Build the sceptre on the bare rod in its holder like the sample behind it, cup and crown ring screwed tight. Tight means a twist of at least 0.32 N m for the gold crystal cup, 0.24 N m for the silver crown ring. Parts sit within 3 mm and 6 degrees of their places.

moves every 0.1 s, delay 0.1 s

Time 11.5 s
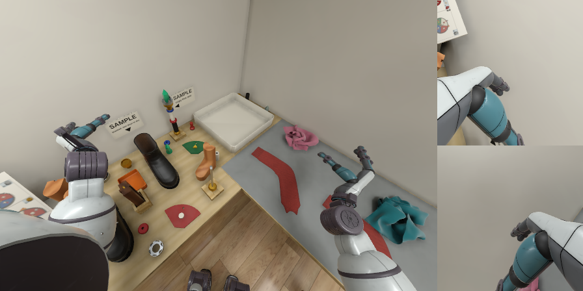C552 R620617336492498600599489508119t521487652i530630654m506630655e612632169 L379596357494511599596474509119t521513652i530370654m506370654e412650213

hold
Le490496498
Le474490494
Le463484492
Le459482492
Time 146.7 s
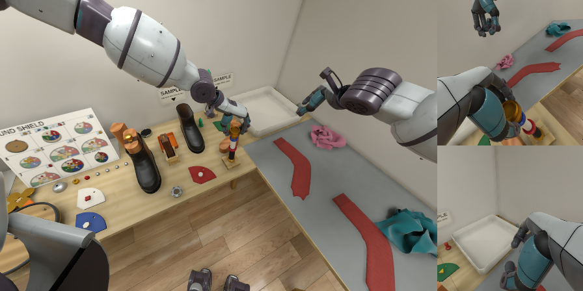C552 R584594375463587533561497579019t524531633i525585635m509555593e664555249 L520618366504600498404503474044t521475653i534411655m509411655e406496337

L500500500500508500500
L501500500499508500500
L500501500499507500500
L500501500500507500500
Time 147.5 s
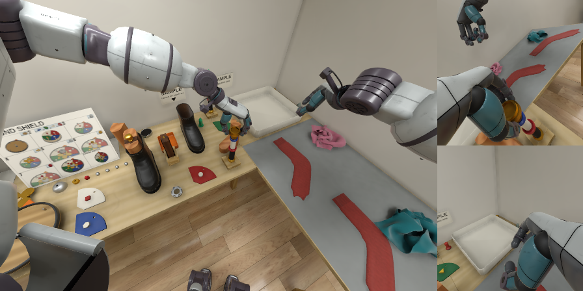C552 R584594375463587533561497579019t524531633i525585635m509555593e664555249 L520618366503600497400503496044t521475653i534411655m509411655e395516338

L500501500499529500500e504537507
L500501500499534500500t501482496
L501502500499542501500e527528514
L501502499500550501500e541523519
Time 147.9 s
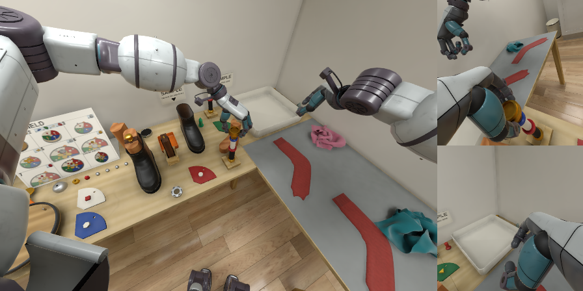C552 R584594375463587533561497579019t524531633i525585635m509555593e665555249 L519618366503600496405504531044t521475653i534411655m509411655e396529340

L502502499500556501500
L502502499500559502500e560510520
L501501500500560502500e565502518
L501501500500560502500e564497514
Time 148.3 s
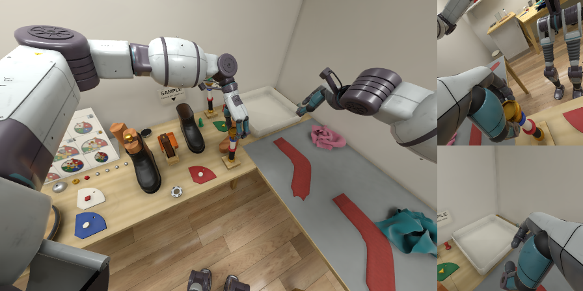C552 R584594375463587532561497579019t524531633i525585635m509555593e664555249 L519618366502600496452504588044t521475653i534411654m509411655e414537347

L500501499500560503500e559495510
L500501499501560503500e553491507
L500501500501545503500
L501500500501522503500
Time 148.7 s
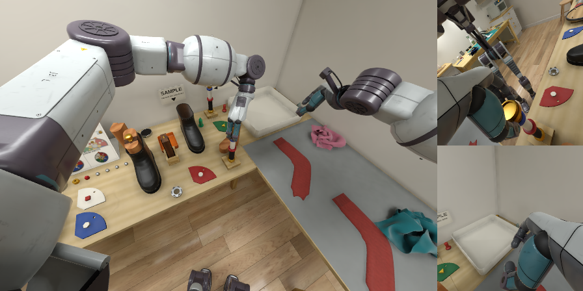C552 R584594375463587532561497579019t524531633i525585635m509555593e664555249 L519618366499600496534504594044t521475653i534411654m509411655e436535352

L500500501501506502500
hold
hold
hold
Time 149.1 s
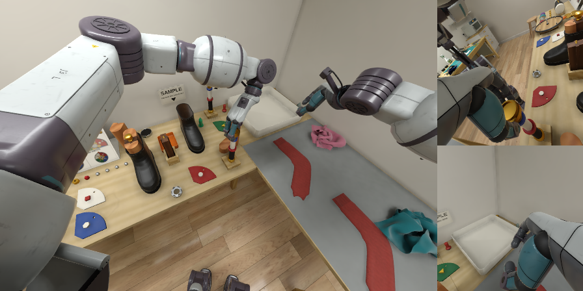C552 R584594375463587533561497579019t524531633i525585635m509555593e664555249 L519618366497600497552504585044t521475653i534411654m509411655e441534352

hold
Lt501489498i500505499m500505498
L499501500500498500500t500498500i500501500m500501500
L499501500500496500500t500501500i500499500m500499500
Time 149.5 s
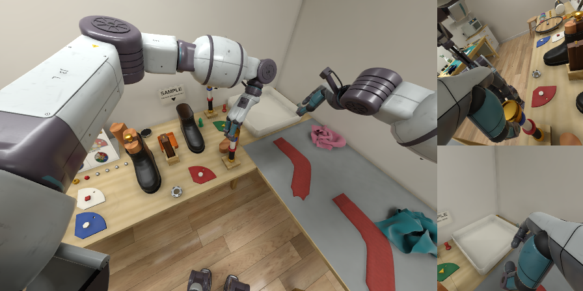C552 R583594375463587533561497579019t524531633i525585635m509555593e664555249 L519618366497600497552504586044t521476653i534411654m509411655e441534352

L499500500500494500500
L500501500500484500500i500499500m500499500e491501499
L501501500500471500500t501500500i500499500m500499500
L500501500500457500500t500503500i499496500m500496500e467505496
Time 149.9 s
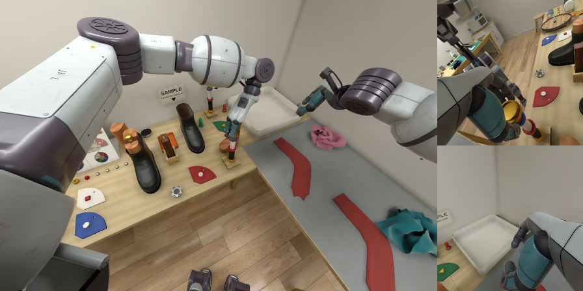C552 R584594375463587533561497579019t524531633i525585635m509555593e664555249 L519618366497600497541504591048t521478653i534409655m509410655e439535352

L499501500500447499500t501504500i499494500m500494500
L499500501500442499500i500496500m500496500e444503490
L499500501500441498500t500501500e440498486
L500499501500441498500t500499500
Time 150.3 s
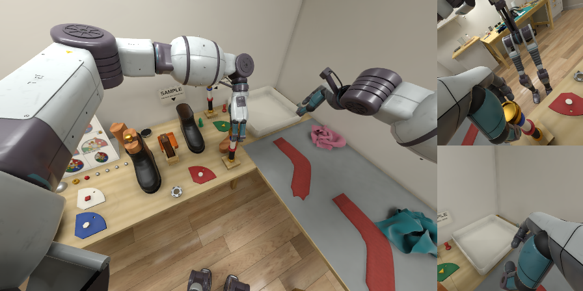C552 R584594375463587533561497579019t524531633i525585635m509555593e664555249 L519619366497600496474503597057t521481653i533404655m509404655e423537349

L499499500500441498500e440490479
L499499500500446497500e449483480
L500498500500451497500
L500500500500459497500e473471485
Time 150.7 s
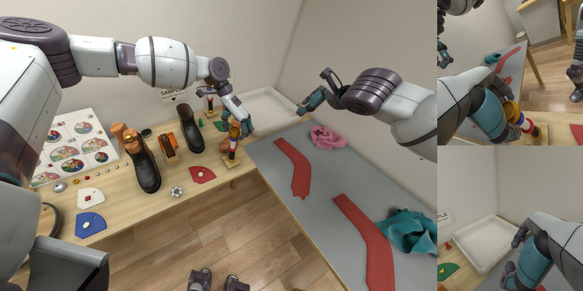C552 R584594375463587533561497579019t524531633i525585635m509555593e664554249 L520618366500600496412502548056t521480653i534404655m509404655e401531343

L500499500501469498500
L500498500501477499500
L500500499501480499500
L500500500501480499500e512460497
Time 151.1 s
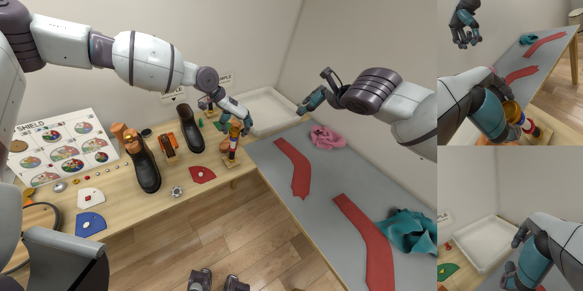C552 R584594375463587533561497579019t524531633i525585635m509555593e664555249 L520618367502600496400502502056t521480653i534404655m509404655e395519339

L500499500501480499500e524446497
L500499500500482500500
L500498499500486500500e532451496
L500499499500488500500
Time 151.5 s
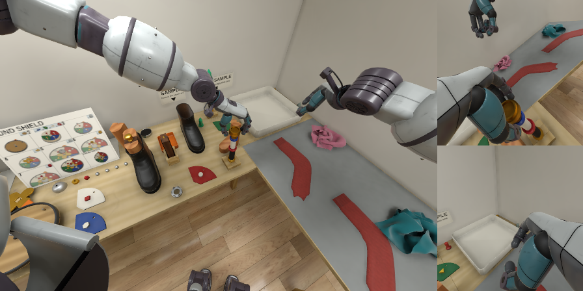C552 R584594375463587532561497579019t524531633i525585635m509555593e665554249 L520618366504600498404503474056t521480653i534404655m509404655e403499337

L500501498500488500500e496501499
L499501500500487500500
L499500502500487500500
L499499502500487500500
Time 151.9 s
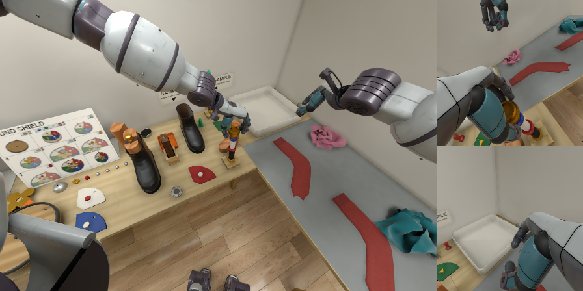C552 R583594375463587532561497579019t524531633i525585635m509555593e664555249 L520619366504600498410503457056t521480653i534404655m509404655e403498337

L500500501501488500500
L501500500501488500500
L501500499500485500500
L500500500500473500500e499524505
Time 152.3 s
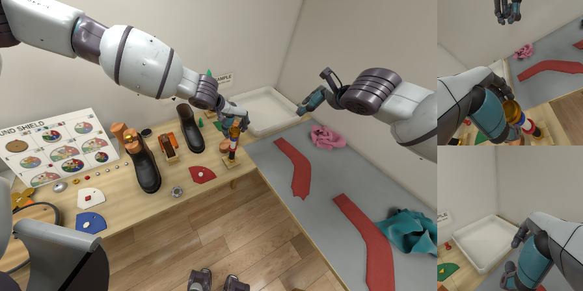C552 R584594375463587533561497579019t524531633i525585635m509555593e664555249 L519618367504600499419503442056t521480653i534404655m509404655e397509337

L500500500500461500500
L501500500501451500500e524521516
L501499500501446501500e541514520
L502500499501457501500
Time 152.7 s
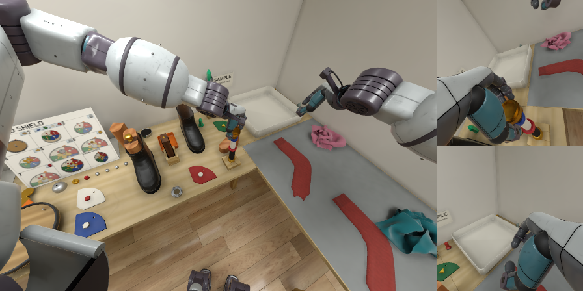C552 R584593375463587533561497579019t524531633i525585635m509555593e665554249 L519618367504600500457502410056t521480653i534404655m509404655e399518340

L502500499501478501500
hold
hold
hold
